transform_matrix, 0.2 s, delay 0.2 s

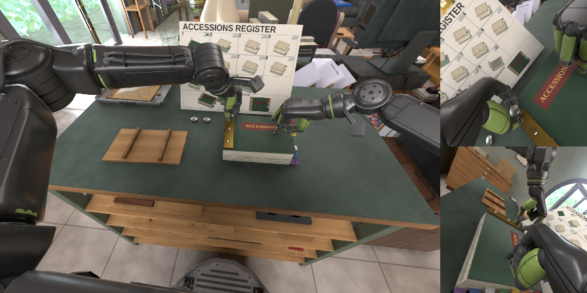R 496 -116 69, 8 35 -93, 20 91 36, 0, tips 21 44 80, 17 49 125, 6 44 75, -10 40 66, -20 34 61. L 544 28 80, -1 0 -100, -94 33 1, 16, tips 17 -32 124, 23 -63 125, 6 -64 125, -10 -40 59, -21 -40 53. Base. Head 7 49. Camera 99 9 436, 65 8 -75, 12 -99 0
right matrix: -0.977 0.197 0.075 0.496 0.211 0.913 0.348 -0.116 0.000 0.356 -0.934 0.069; gripper: 0.000; thumb: 0.021 0.044 0.080; index: 0.017 0.049 0.125; middle: 0.006 0.044 0.075; ring: -0.010 0.040 0.066; little: -0.020 0.034 0.061
left matrix: -0.330 -0.944 -0.009 0.544 -0.944 0.330 0.005 0.028 -0.001 0.010 -1.000 0.080; gripper: 0.016; thumb: 0.017 -0.032 0.124; index: 0.023 -0.063 0.125; middle: 0.006 -0.064 0.125; ring: -0.010 -0.040 0.059; little: -0.021 -0.040 0.053
base: 0.000 0.000 0.000
head: 0.120 0.852

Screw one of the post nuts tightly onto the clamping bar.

right matrix: -0.978 0.199 0.067 0.494 0.209 0.919 0.334 -0.117 0.005 0.341 -0.940 0.058; index: 0.017 0.048 0.125; middle: 0.006 0.043 0.074
left matrix: -0.846 -0.532 -0.005 0.545 -0.532 0.846 0.000 0.030 0.005 0.002 -1.000 0.081; gripper: 0.001; thumb: 0.015 -0.047 0.119; index: 0.023 -0.054 0.122; middle: 0.006 -0.056 0.122; ring: -0.010 -0.042 0.056; little: -0.021 -0.041 0.052
